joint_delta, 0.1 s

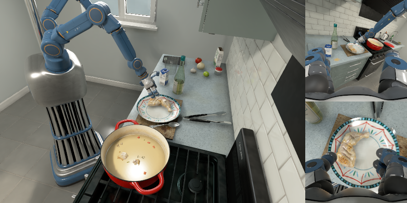R joints 19 42 -25 100 141 8 -57, 511 -511 1063, 50 -28 -82, -48 -88 0, 77, tips 0 -51 116, 15 49 117, -15 49 117. L joints 19 36 8 113 74 66 -40, 477 43 1275, 18 -98 -7, -92 -20 33, 115, tips 0 72 116, 15 -71 117, -15 -71 117. Torso joints 384. Camera -19 -1328 1720, 43 67 -61, 86 -50 5

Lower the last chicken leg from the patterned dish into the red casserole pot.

R476520493489492502515501t500500500i500500500m500500500
